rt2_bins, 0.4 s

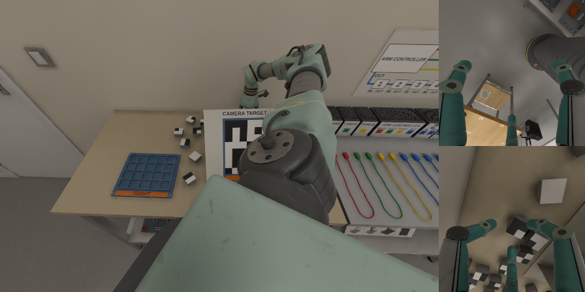R 267 -734 65, 0 0 -100, -41 91 0, 60, tips 0 -38 146, 32 19 146, -33 19 146. L 354 382 408, 0 0 -100, 0 -100 0, 142, tips 0 82 147, 71 -41 147, -71 -41 147. Base. Head -62 50. Camera 60 -69 671, 30 -56 -77, -88 -48 0

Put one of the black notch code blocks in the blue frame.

0 128 128 111 128 128 128 153 128 130 128 127 127 128 130 127 128 128 128 128 128 128 128 0 128 128 128 128 128 128 128 128 128 128 128 128 128 128
